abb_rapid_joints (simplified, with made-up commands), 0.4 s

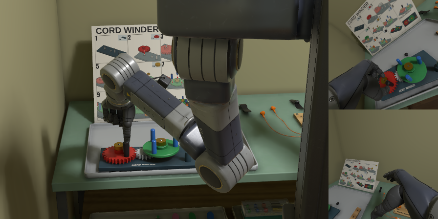R joints -4 33 -1 100 37 -73 12, 567 -12 1089, 16 68 -72, 92 15 35, 96, tips 15 -12 123, 21 106 124, 4 106 125, -13 107 122, -28 104 102. L joints -6 25 60 103 1 -87 -39, 433 436 892, 0 0 -100, -96 -30 0, 15, tips 15 -26 124, 15 -69 125, 7 -43 72, -10 -40 63, -21 -39 59. Torso joints 612. Base. Camera -781 150 1499, 91 14 -40, 15 -99 -1
T_ROB_R: MoveAbsJ [-3.9,33.1,-1.0,99.8,37.5,-72.9,12.4], v10, fine, tool0;
T_ROB_R: g_MoveTo 96.0;
T_ROB_R: Set_thumb [14.9,-12.0,123.1];
T_ROB_R: Set_index [21.1,105.6,124.2];
T_ROB_R: Set_middle [3.9,106.3,125.3];
T_ROB_R: Set_ring [-12.6,106.7,121.6];
T_ROB_R: Set_little [-28.1,104.4,102.2];
T_ROB_L: MoveAbsJ [-6.3,25.5,59.8,103.2,1.0,-86.6,-39.4], v10, fine, tool0;
T_ROB_L: g_MoveTo 15.3;
T_ROB_L: Set_thumb [14.9,-25.5,123.8];
T_ROB_L: Set_index [15.2,-68.7,125.2];
T_ROB_L: Set_middle [6.6,-43.0,71.5];
T_ROB_L: Set_ring [-10.0,-40.3,63.1];
T_ROB_L: Set_little [-21.4,-39.4,58.7];
Set_torso [612.3];
Set_base [0.0,0.0,0.0];

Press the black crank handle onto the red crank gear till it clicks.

T_ROB_L: MoveAbsJ [-0.1,26.9,57.6,99.4,6.6,-91.0,-52.0], v80, fine, tool0;
T_ROB_L: g_MoveTo 16.3;
T_ROB_L: Set_thumb [14.9,-24.7,123.8];
T_ROB_L: Set_index [14.9,-69.3,125.1];
T_ROB_L: Set_middle [6.7,-43.8,74.5];
T_ROB_L: Set_ring [-10.0,-40.2,66.0];
T_ROB_L: Set_little [-21.0,-39.7,58.9];
Set_base [0.1,0.1,0.0];
